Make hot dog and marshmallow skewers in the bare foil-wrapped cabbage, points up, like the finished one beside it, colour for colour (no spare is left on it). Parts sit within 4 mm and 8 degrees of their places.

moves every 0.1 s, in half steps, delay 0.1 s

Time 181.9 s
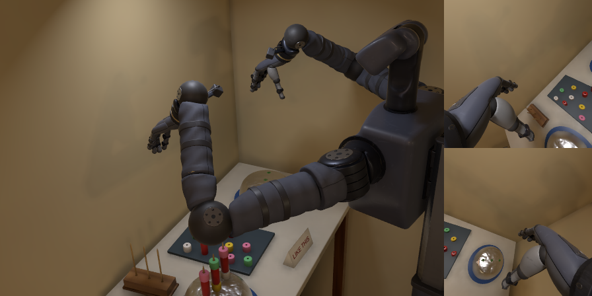C529 R529658636500600500427500568096t515488623i521606624m504606625r487607622l472604602e606650657 L461661548500600500573500432096t515512623i521394624m504394625r487393622l472396602e486660467

R502464501e500464500 L502464501e500464500
R502464501e500464500 L500464500e500464500
R500466500e502464501 L500466500e502462499
R500474500e504468501 L500474500e504464493
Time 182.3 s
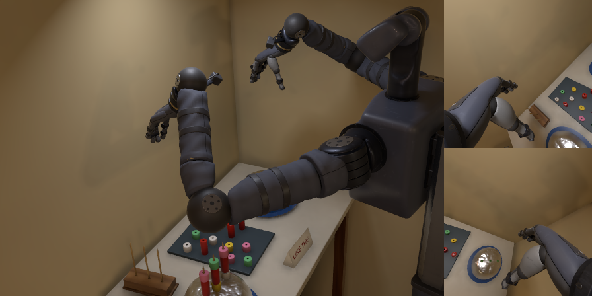C529 R529650636500600500427500568096t515488623i521606624m504606625r487607622l472604602e606642657 L461654549500600500573500432096t515512623i521394624m504394625r487393622l472396602e486652467

R500486500 L500486500e503476497
Re500494500 Le501494498
hold
R500500500
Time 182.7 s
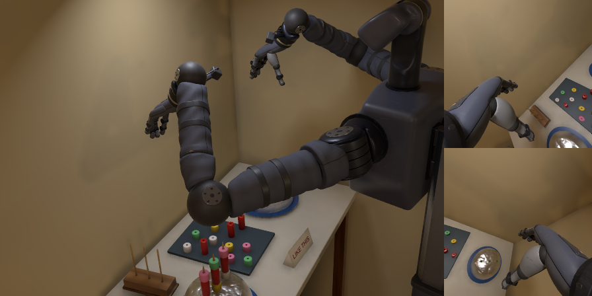C529 R529649636500600500427500568096t515488623i521606624m504606625r487607622l472604602e606640658 L461652548500600500574500432096t515512623i521394624m504394625r487393622l472396602e486650466

hold
hold
B500500502
B500500510
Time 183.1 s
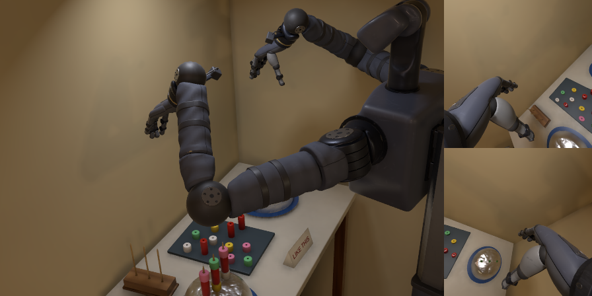C529 R529649636500600500427500568096t515488623i521606624m504606625r487607622l472604602e606640658 L461652548500600500574500432096t515512623i521394624m504394625r487393622l472396602e486650466

B500500521
L499500498 B500500533
R497498495 L498500493 B500500543
B500500552
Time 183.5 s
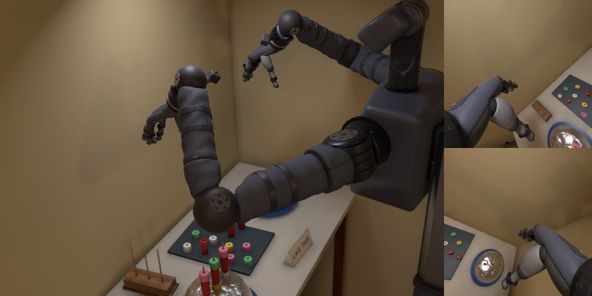C529 R520649628500600500421500561096t515488623i521606624m504606625r487607622l472604602e595640657 L460652535500600500579500439096t515512623i521394624m504394625r487393622l472396602e492649455

R499498496 B500500560
B500500567
R501500498 B500500573
R499500498 L501500498 B500500577
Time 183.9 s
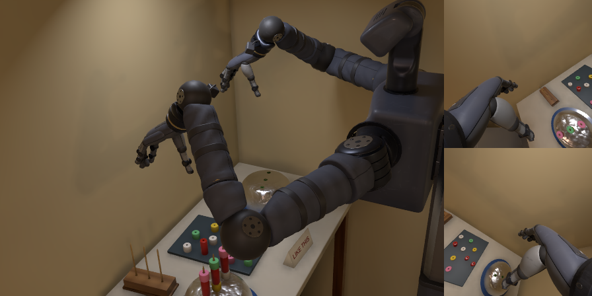C529 R502649608500600500411500545096t515488623i521606624m504606625r487607622l472604602e570640650 L462652505500600500589500455096t515512623i521394624m504394625r487393622l472396602e509649433

L501500496 B500500580
B500500581
B500500581
B500500579
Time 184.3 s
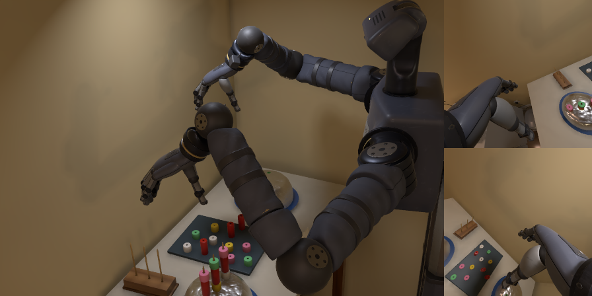C529 R486649579500600500402500522096t515488623i521606624m504606625r487607622l472604602e542640636 L471652469500600500598500478096t515512623i521394624m504394625r487393622l472396602e535649411

B500500575
B500500569
B500500563
R501498502 B500500555
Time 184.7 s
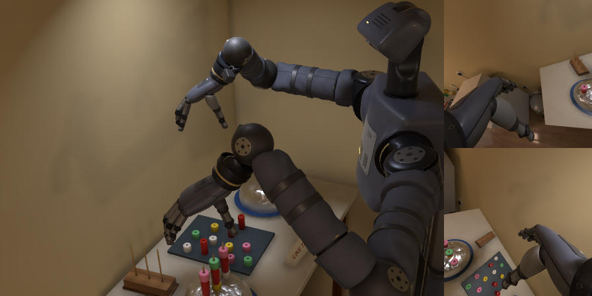C529 R478649551500600500400500501096t515488623i521606624m504606625r487607622l472604602e521640619 L487652441500600500600500499096t515512623i521394624m504394625r487393622l472396602e561649397

L499498504 B500500547
R501500504 B500500537
B500500526
L499500504 B500500514
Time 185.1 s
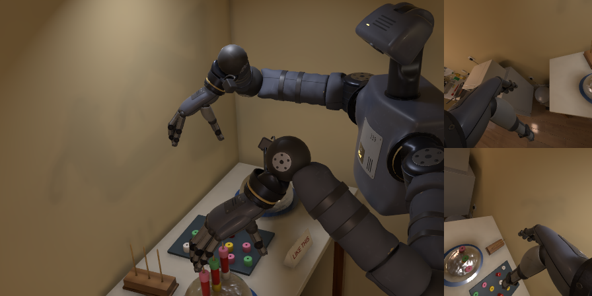C529 R477649536500600500401500490096t515488623i521606624m504606625r487607622l472604602e511640608 L498652427500600500599500510096t515512623i521394624m504394625r487393622l472396602e576649392

R500500506 L498500506
hold
hold
hold
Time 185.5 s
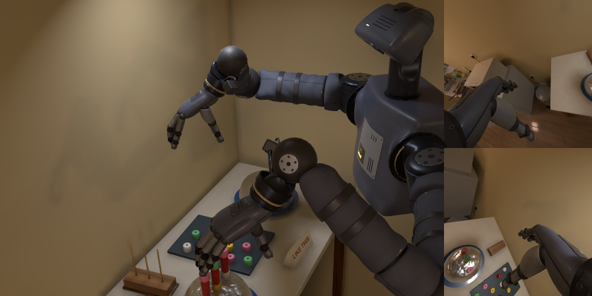C529 R477649535500600500401500489096t515488623i521606624m504606625r487607622l472604602e511640608 L498652427500600500599500511096t515512623i521394624m504394625r487393622l472396602e577650392

hold
hold
Ri499500500m500496500
Ri497500500m500476497r500484501l500495502
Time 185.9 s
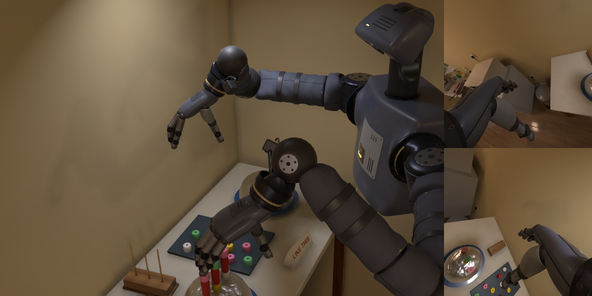C529 R477649535500600500401500489096t515488623i521606624m504605625r487607622l472604602e511640608 L498652427500600500599500511096t515512623i521394624m504394625r487393622l472396602e577650392

Ri496500500m501450480r500456492l502471507
Ri495500500m502446456r502439465l506443491
Rm502467457r503454448l507443463
Rm501489475l504469455
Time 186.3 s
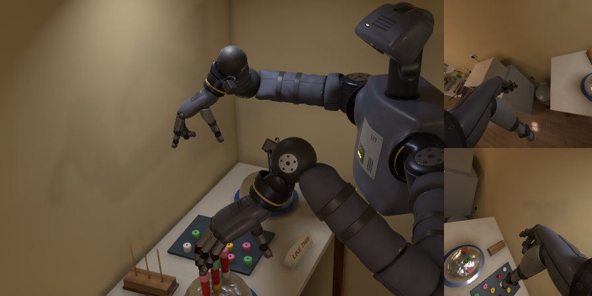C529 R477649535500600500401500489072t515488623i516605624m506546585r489543588l478546593e511640608 L498652427500600500599500511096t515512623i521394624m504394625r487393622l472396602e577650392

Rm500497493l501493468
Rm500499495l500500490
Rr500501495l501500495
hold
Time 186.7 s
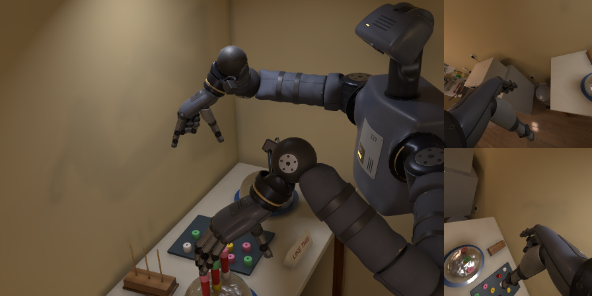C529 R477649535500600500401500489072t515488623i515605624m506544575r490540569l479538562e511640608 L498652427500600500599500511096t515512623i521394624m504394625r487393622l472396602e577650392

Rr500500498l500500498
hold
hold
Rr500500499
Rl500501500
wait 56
R498502499
R492510500498498499500
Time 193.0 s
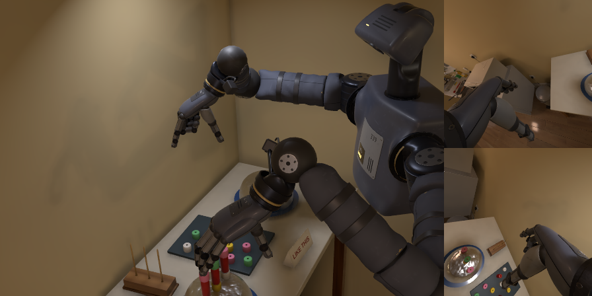C529 R477649535500600500401500489072t515488623i515605624m506544574r490540566l478539560e511640608 L498652427500600500599500511096t515512623i521394624m504394625r487393622l472396602e577650392

R482522499494494500500e500532506
R467538499489492501500e502554507
R455554504489490501500e507570512
R445566510489490503500e511582511
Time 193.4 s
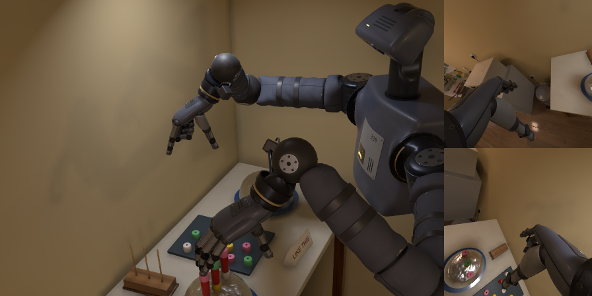C529 R470656535500600494401499483072t515488623i515605624m506544574r490540566l478539560e511650609 L499652427500600500599500511096t515512623i521394624m504394625r487393622l472396602e577650392

R442576515488490505500e518590511
R444586524490492508500e526594518
R448588531492494508500e532588519
R454588537495496509500e536582518
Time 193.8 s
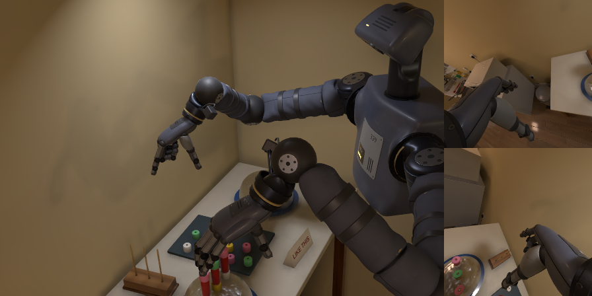C529 R458674539497599487403494477072t515488623i515605624m506544574r490540566l478539560e516669612 L498652427500600500599500511096t515512623i521394624m504394625r487393622l472396602e577650392

R462582539498498508500e536570514
R471568536500498508500e532556511
R480550526502500507500e525538509
R490528514e513520506
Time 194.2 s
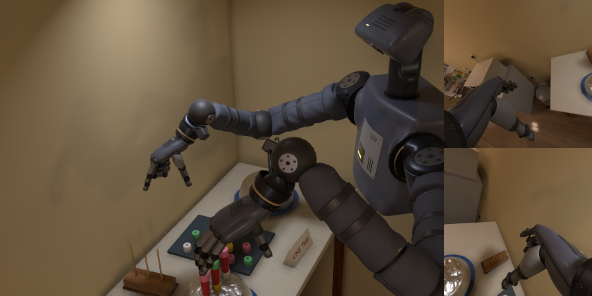C529 R451688546492599486404489476072t515488623i515605624m506544574r490540566l478539560e523681615 L498652427500600500599500511096t515512623i521394624m504394625r487393622l472396602e577649392

R498510506e506508502
hold
hold
hold
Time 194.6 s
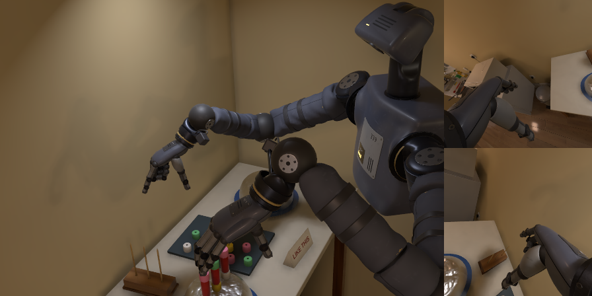C529 R451690547491599487404488476072t515488623i515605624m506544574r490540566l478539560e524682615 L498652427500600500599500511096t515512623i521394624m504394625r487393622l472396602e577649392

R500498500
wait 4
R500500500
hold
hold
hold
R490522506t500505502i500490502 L504512522504500501500
R478548511 L510526546506502500500
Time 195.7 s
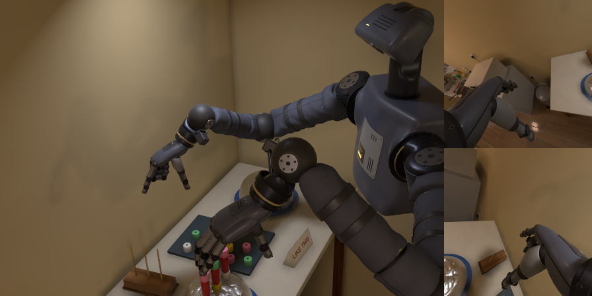C529 R450691547491599486404488476069t515489623i515603624m506544574r490540566l478539560e524683615 L499653429500600501599500511096t515512623i521394624m504394625r487393622l472396602e577650392

R466572518i500491501 L514538570511504499500
R459584520t500506500i500495500 L515544587513504499500
R457590519i500496500 L518550594513504499500
R462588518t500504500i500495500 L518552594515504500500
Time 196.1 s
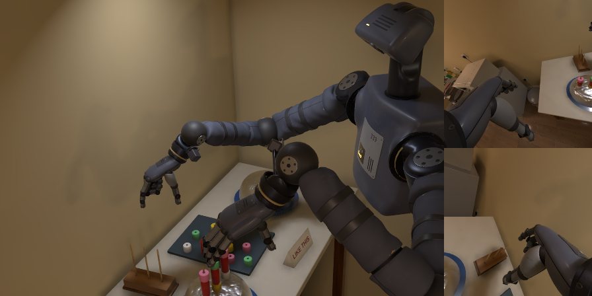C529 R442708551492599487404489476056t515497624i515592625m506544574r490540566l478539560e527688615 L502662446500600509600499508096t515512623i521394624m504394625r487393622l472396602e575654393

R469570514t500505500i500495500 L518552594515504500500
R478550511t500505500i500496500 L520552595515504500500
R488526507t500505500i500495500 L520550595515504500500
Rt500505500i500495500 L520552595515504500500
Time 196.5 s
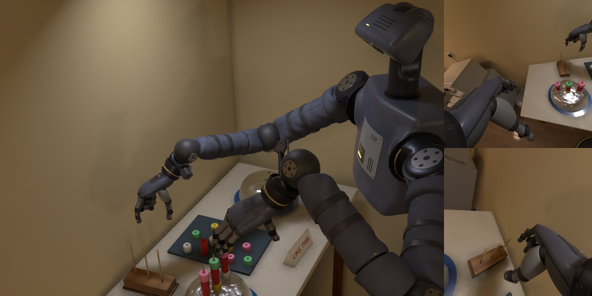C529 R437720553492599487404489476047t515502624i515587626m506544574r490540566l478539560e528690613 L505673467500598519600498505096t515512623i521394624m504394625r487393622l472396602e569660396

Rt500505500i500495500 L520550595515504500500
Rt500505500i500495500 L520552595515504500500
Rt500504500i500495500 L518552594515504500500e461544537
Rt500504500i500495500 L518552594515504500500
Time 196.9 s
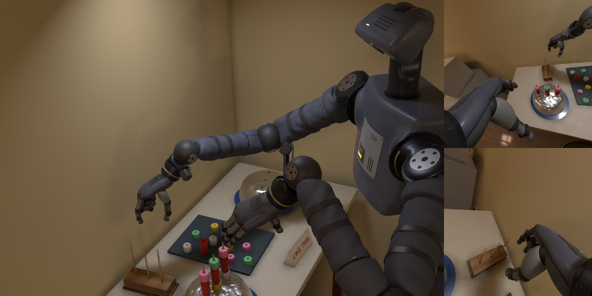C529 R437720553491599487404488476039t515508624i515580626m506544574r490540566l478539560e528691613 L509684487501596530600498502096t515512623i521394624m504394625r487393622l472396602e560670404

Rt500504500i500495500 L518550594515504500500
Rt500504500i500495500 L520552595513504499500
Rt500504500i500495500 L520552595513504499500
Rt500504500i500495500 L522554593515504500500
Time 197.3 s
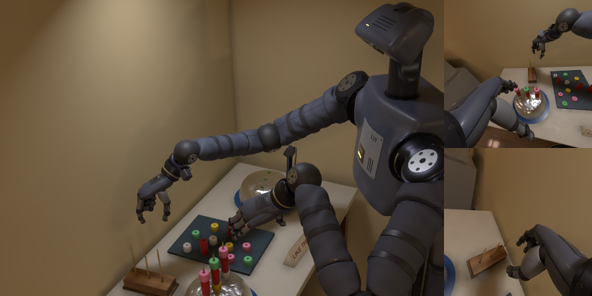C529 R437720553491599487404488476031t515513624i515574626m506544574r490540566l478539560e528691613 L513695508503592539600498499096t515512623i521394624m504394625r487393622l472396602e553682416

Rt500505500i500495500 L523556589515504500500
Rt500505500i500494500 L525558588515504500500
Rt500505500i500494500 L528560585515502500500e505558555
Rt500505500i500494500 L533562584514502502500e512556553
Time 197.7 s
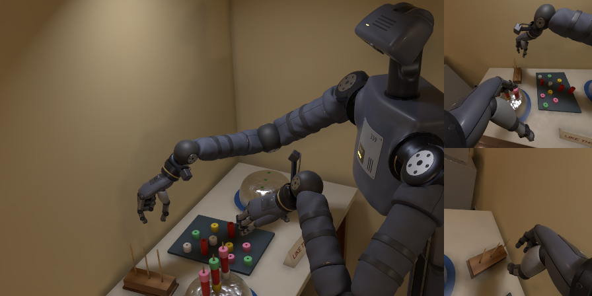C529 R437720553491599487404488476022t515518624i515567626m506544574r490540566l478539560e528691613 L518707528504587548600498496096t515512623i521394624m504394625r487393622l472396602e552695428

Rt500505500i500494500 L535564582512504501500e521556553
Rt500505500i500494500 L538566581513504499500e529554552
Rt499505500i500494500 L539568575513504499500e534552549
Rt499505500i500494500 L542568574512502501500e539550546
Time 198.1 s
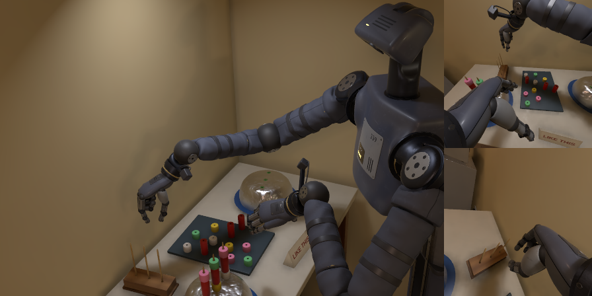C529 R437720553491599487404488476012t515524625i516560626m506544574r490540566l478539560e528691613 L526721545505583556600498493096t515512623i521394624m504394625r487393622l472396602e557707440

Rt500505500 L542568572512502501500e542546545
Rt500505500 L544570572513504499500e544542543
Rt500506500 L543570570513504499500e544538543
Rt500506500 L540566565510502501500e542534543
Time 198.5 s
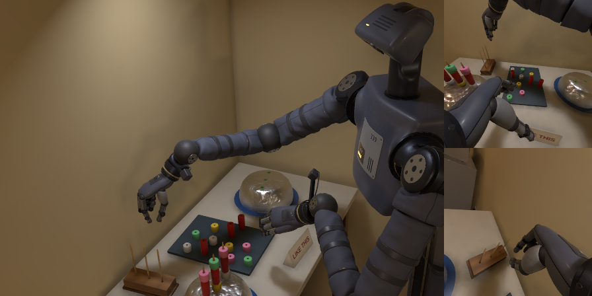C529 R437720553491599487404488476004t515531625i516556626m506544574r490540566l478539560e528691613 L535736561507577563600499490096t515512623i521394624m504394625r487393622l472396602e566716450

Rt500506500 L533552553508502500500e534526534
L525538538506502500500e526516526
Rt500505498i501495498m500500499 L512520518e513508512
Rt500502500i500500499m501500500 Le505502504
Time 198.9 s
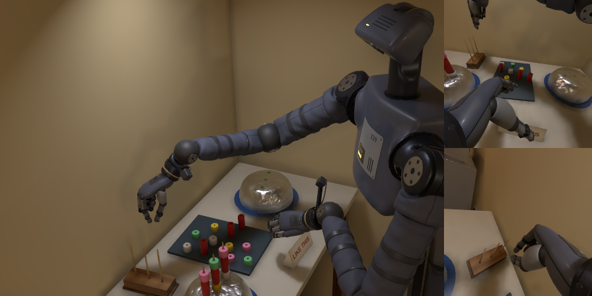C529 R437719553491599487404488476000t515537624i516555625m506544574r490540566l478539560e528691613 L540745570507575566599500489096t515512623i521394624m504394625r487393622l472396602e572720456

Ri500501500m500500501 L500500500
Rm500500501
hold
hold
Rt500494500m499495502
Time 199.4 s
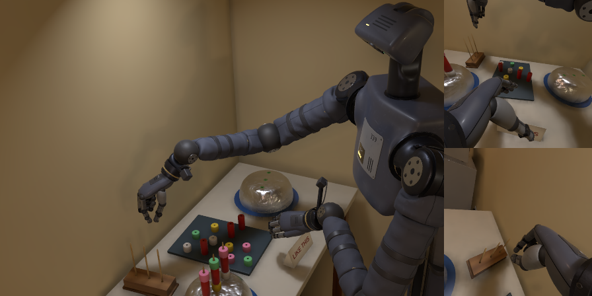C529 R437720553491599487404488476000t515538625i516556625m506544575r490540566l478539560e528691613 L540745570507575566599500489096t515512623i521394624m504394625r487393622l472396602e572720456

Rm499499506
Rm500501508
Rm500502509
Rm500500507
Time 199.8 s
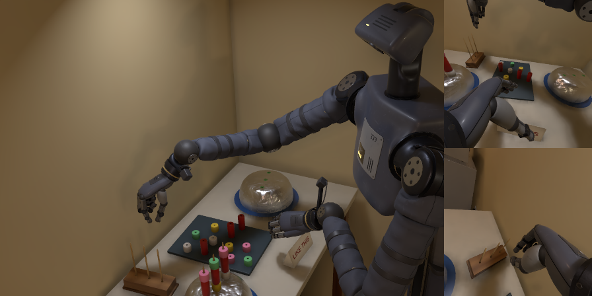C529 R437720553491599487404488476002t515532625i516556625m506543583r490540566l478539560e528691613 L540745570507575566599500489096t515512623i521394624m504394625r487393622l472396602e572720456

Rm500499506
Rm500499506
Rm500500506
Rm500500506
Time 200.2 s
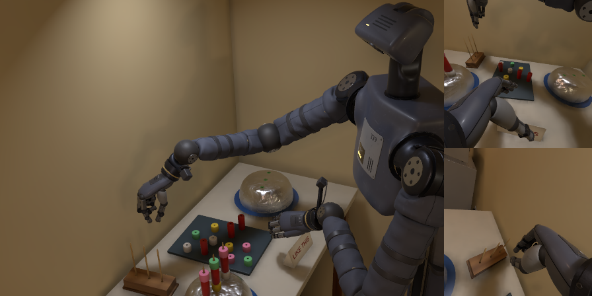C529 R437720553491599487404488476001t515532625i516556625m506541592r490540566l478539560e528691613 L540745570507575566599500489096t515512623i521394624m504394625r487393622l472396602e572720456

Rm500500506
Rm500500506
Rm500500506
R498500499500498500500m499501506
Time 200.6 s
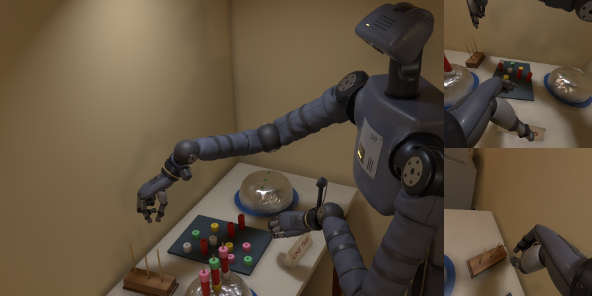C529 R437720553491599487404488476001t515532625i516556625m506541600r490540566l478539560e528691613 L540745570507575566599500489096t515512623i521394624m504394625r487393622l472396602e572720456

R485508496500496500500m499501506
R467516493500494500500m500501506
R451524489500492500500m500502506
R443526488500490500500m500502506
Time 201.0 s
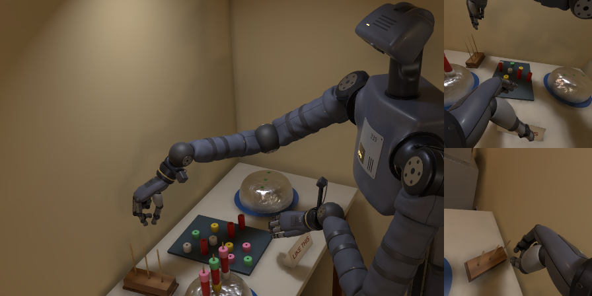C529 R430723552492599486405488472002t515532625i516556625m505543608r490540566l478539560e525689608 L540745570507575566599500489096t515512623i521394624m504394625r487393622l472396602e572720456

R451524491500492500500m499503506
R464518494499494502500m500503505
R482508497m500503505
Rm500503505
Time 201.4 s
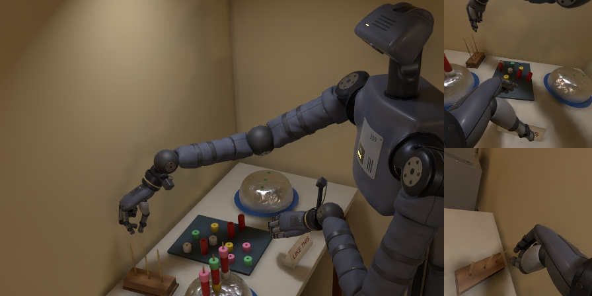C529 R422727550493599485406488468004t515532625i516556625m505546615r490540566l478539560e520686601 L540745570507575566599500489096t515512623i521394624m504394625r487393622l472396602e572720456

Rm500503505
Rm500503505
Rm500504505
hold
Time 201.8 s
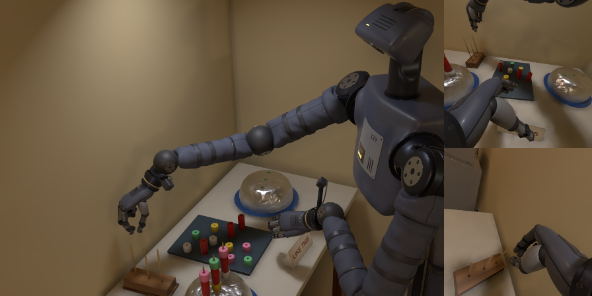C529 R422726550492599486406488468006t515532625i516556625m505551622r490540566l478539560e520686601 L540745570507575566599500489096t515512623i521394624m504394625r487393622l472396602e572720456

hold
R500504485
R497506472
R498506470
R498506477
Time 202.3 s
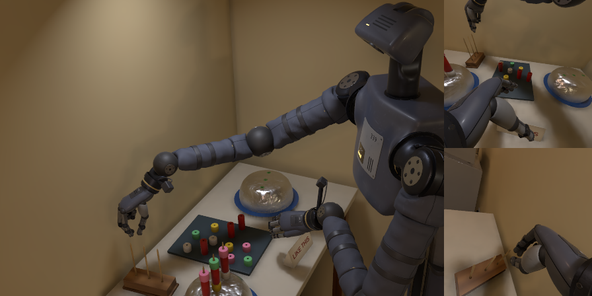C529 R422727547492599485406488468007t515532625i516556625m505552623r490540566l478539560e520686598 L540745570507575566599500489096t515512623i521394624m504394625r487393622l472396602e572720456

R500508485
R500508494
R500514500
R498520501
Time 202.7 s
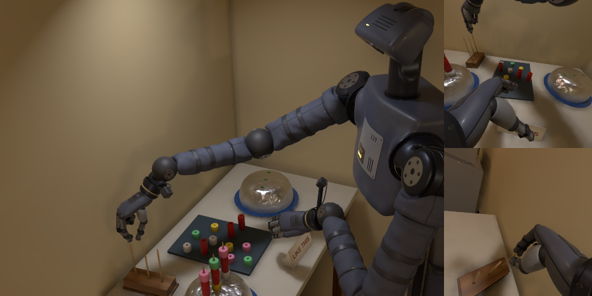C529 R422729544492599486406488468007t515532625i516556625m505552623r490540566l478539560e519686596 L540745570507575566599500489096t515512623i521394624m504394625r487393622l472396602e572720456

R498526499
R498530499
R501534502
R503534503m499501501
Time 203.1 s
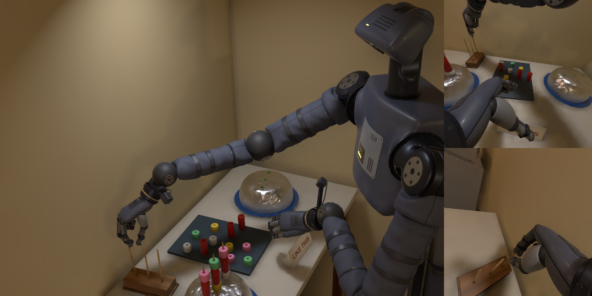C529 R421734544492599485406487468006t515532625i517555625m505551623r490540566l478539560e520688594 L540745570507575566599500489096t515512623i521394624m504394625r487393622l472396602e572720456

R503534503m500501501
R498522499
R498510499
R500502500
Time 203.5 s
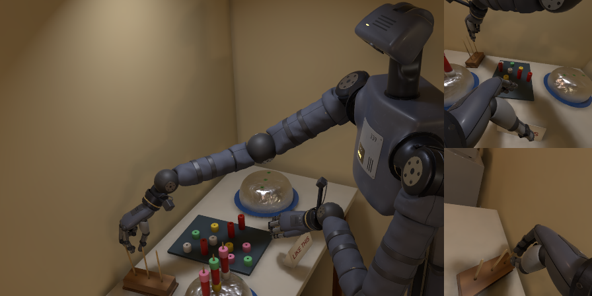C529 R422740545492599485406488468007t515532625i516555625m504552624r490540566l478539560e520689593 L540745570507575566599500489096t515512623i521394624m504394625r487393622l472396602e572720456

hold
hold
Rt500502500
Rt500504500
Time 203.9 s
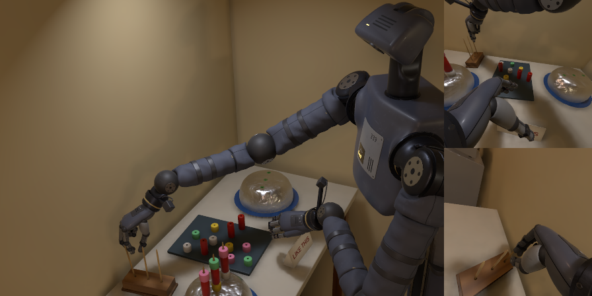C529 R422740545492599485406488468007t515532625i516555625m504552624r490540566l478539560e520689593 L540745570507575566599500489096t515512623i521394624m504394625r487393622l472396602e572720456

hold
Rt500505500
Rt500506499
hold
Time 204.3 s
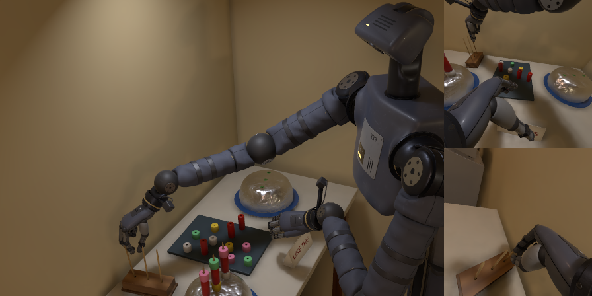C529 R422740545492599486406488468002t515537625i516555625m505552624r490540566l478539560e520689593 L540745570507575566599500489096t515512623i521394624m504394625r487393622l472396602e572720456

hold
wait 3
Rt500495500
hold
Rt500494500
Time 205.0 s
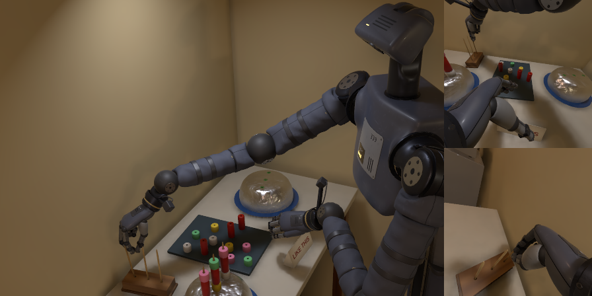C529 R422740545492599486406488468000t515538624i516555625m505552624r490540566l478539560e520689593 L540745570507575566599500489096t515512623i521394624m504394625r487393622l472396602e572720456

Rt499494501
hold
hold
Rt500499500
